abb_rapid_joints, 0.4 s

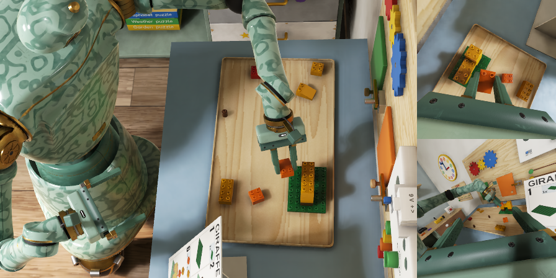R joints 18 31 20 142 -106 77 -38, 443 -178 978, 48 88 -7, 86 -48 -17, 110. L joints 104 35 -90 85 -114 69 -15, 673 120 824, 33 -35 -88, -73 -68 0, 31. Torso joints 165. Base. Camera 1046 -554 2356, -33 37 -87, 84 53 -10
T_ROB_R: MoveAbsJ [17.8,30.5,19.8,142.1,-106.1,77.5,-38.2], vmax, fine, tool0;
T_ROB_R: g_MoveTo 110.0;
T_ROB_L: MoveAbsJ [103.5,34.9,-90.3,85.3,-113.6,68.7,-14.9], vmax, fine, tool0;
T_ROB_L: g_MoveTo 30.7;
Set_torso [165.3];
Set_base [0.0,0.0,0.0];

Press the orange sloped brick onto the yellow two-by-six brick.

T_ROB_L: MoveAbsJ [102.5,31.5,-88.9,69.4,-101.0,71.5,-46.9], vmax, fine, tool0;
T_ROB_L: g_MoveTo 20.8;
